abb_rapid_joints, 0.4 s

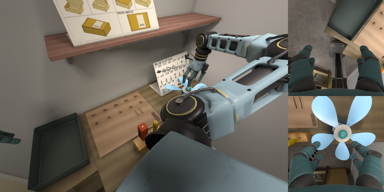R joints 63 139 -83 94 110 -78 73, 92 -674 1134, 0 0 -100, -49 -87 0, 75, tips 19 -46 131, 19 45 131, -19 45 131, -19 -45 131. L joints 105 18 -92 76 -76 96 -31, 510 46 1207, 0 0 -100, 0 -100 0, 112, tips 19 66 131, 19 -66 131, -19 -66 131, -19 66 131. Torso joints 832. Base. Head -62 45. Camera 90 -74 1534, 33 -62 -71, -88 -47 0
T_ROB_R: MoveAbsJ [62.5,139.2,-82.9,93.6,110.0,-77.9,73.2], vmax, fine, tool0;
T_ROB_R: g_MoveTo 74.6;
T_ROB_R: Set_thumb [18.8,-45.5,131.0];
T_ROB_R: Set_index [18.6,45.3,130.9];
T_ROB_R: Set_middle [-18.6,45.0,131.2];
T_ROB_R: Set_ring [-18.6,-45.1,131.2];
T_ROB_L: MoveAbsJ [105.4,17.7,-92.2,76.3,-76.3,95.9,-30.9], vmax, fine, tool0;
T_ROB_L: g_MoveTo 111.7;
T_ROB_L: Set_thumb [18.6,66.1,131.0];
T_ROB_L: Set_index [18.6,-66.1,131.0];
T_ROB_L: Set_middle [-18.6,-66.1,131.0];
T_ROB_L: Set_ring [-18.6,66.1,131.0];
Set_torso [831.7];
Set_base [0.0,0.0,0.0];
Set_head [-62.0,44.9];

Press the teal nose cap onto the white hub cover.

Stop;
